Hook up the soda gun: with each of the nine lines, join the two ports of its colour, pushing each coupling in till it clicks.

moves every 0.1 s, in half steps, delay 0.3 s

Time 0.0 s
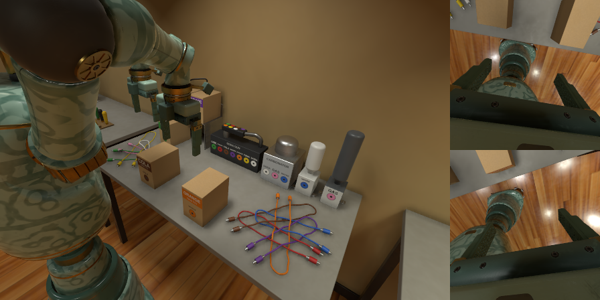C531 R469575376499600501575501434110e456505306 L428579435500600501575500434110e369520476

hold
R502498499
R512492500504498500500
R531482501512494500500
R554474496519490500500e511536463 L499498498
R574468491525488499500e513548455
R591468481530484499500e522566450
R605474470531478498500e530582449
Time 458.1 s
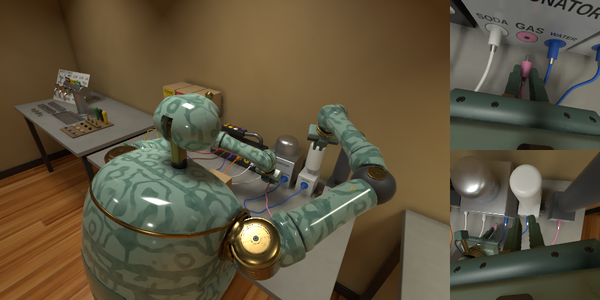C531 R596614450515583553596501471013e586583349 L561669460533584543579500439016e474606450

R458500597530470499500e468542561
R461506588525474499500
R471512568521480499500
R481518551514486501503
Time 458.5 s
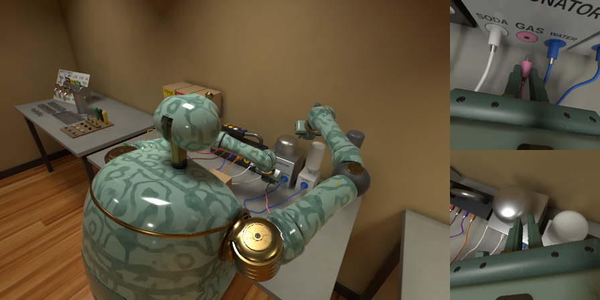C531 R586613473502569572600501497010e580590363 L561669460533584543579500439016e474606450

R490518529
R494518513504498500495
R499516503
R500516500
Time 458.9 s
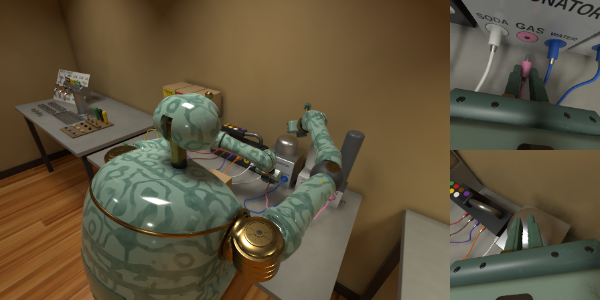C531 R580616489489558581599501513013e572597374 L561669460533584543579500439016e474606450

R500512500
R499508498
hold
hold
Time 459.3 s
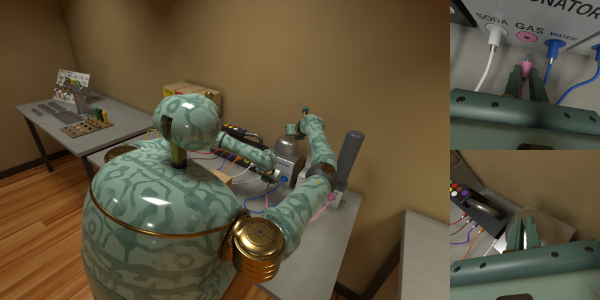C531 R579620491489557582599500514006e571600376 L561669460533584543579500439016e474606450

hold
R500500500
R500504500
R497510499
R499512498
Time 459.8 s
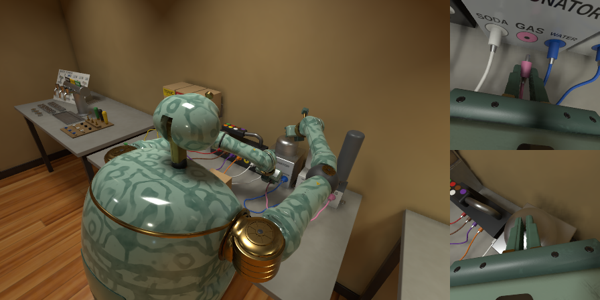C531 R579621491489557582599500514006e572601375 L561669460533584543579500439016e474606450

R501518497
hold
hold
hold
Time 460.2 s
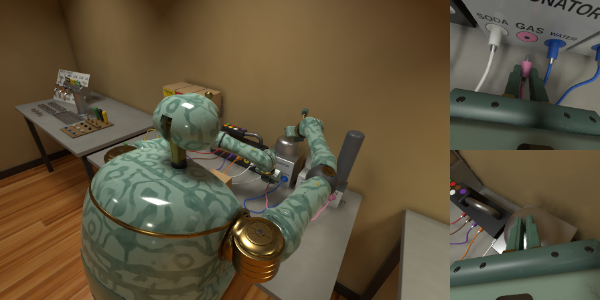C531 R579622491489556582599500514006e572601375 L561669460533584543579500439016e474606450

R501518502
R501520502 L502498503
R501522502 L504498519
R503526501 L507500531498500501500
R503530501 L510502529
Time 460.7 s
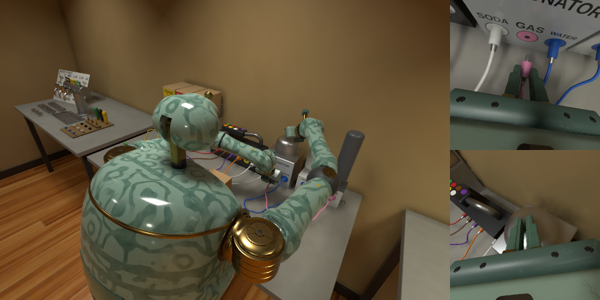C531 R579621491489555583599500513006e572602375 L561669460533584543579500439016e474606450

R503534501 L512500521
R503536501 L512500516
R502538503 L511502514
R502540503 L512502516
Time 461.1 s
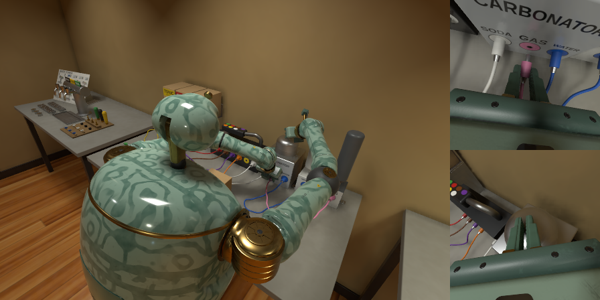C531 R579621491489554583599500513006e572602375 L562669464533584543579500439016e475607449

L511500514
L508502509
hold
hold
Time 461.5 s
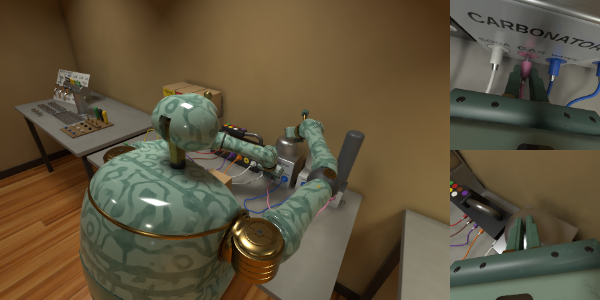C531 R579621491488553584599500513006e573603374 L564669467533584543579500439016e476608448

R504542502 L510502513
L513502518
L515502521
L516502523
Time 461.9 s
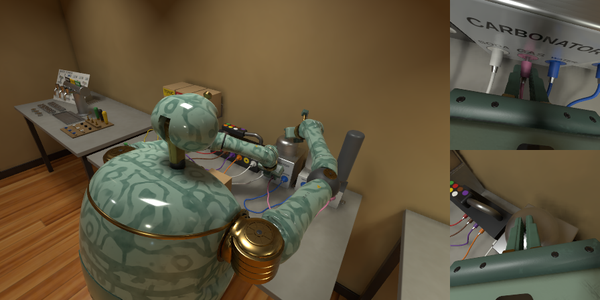C531 R579621490488553584599500513006e573603374 L564668467533584543579500439016e477608447

R508544505 L519502528502500496500
L520502530
R509546507 L519502528
hold
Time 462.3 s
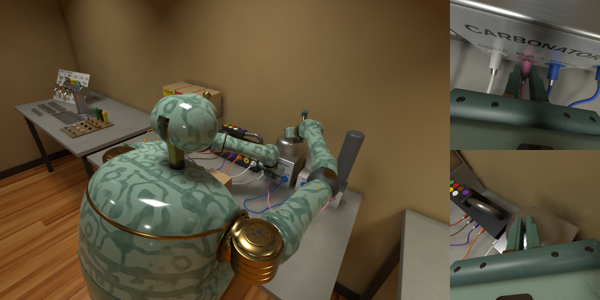C531 R578621490489553584599500513006e573603374 L565668468532585541579500439016e478609446

hold
hold
L514502524
L515502526
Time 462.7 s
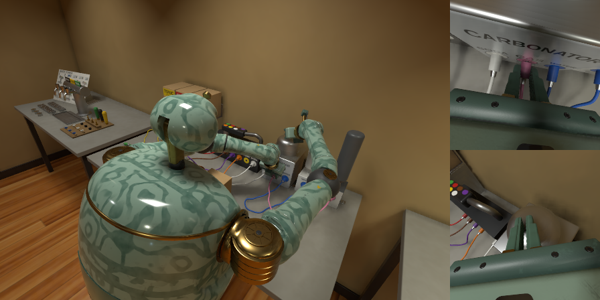C531 R578621490489553584599499513006e573603374 L567668469532585541579500439016e479610445

hold
hold
hold
L512502521
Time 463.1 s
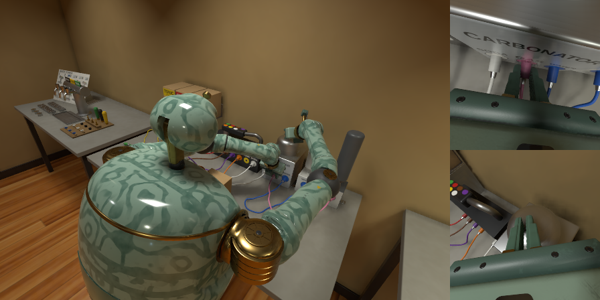C531 R579621490489553584599499513006e573603374 L567668470532585541579500439016e479610444

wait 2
L503502510
L498502501
L497502499
hold
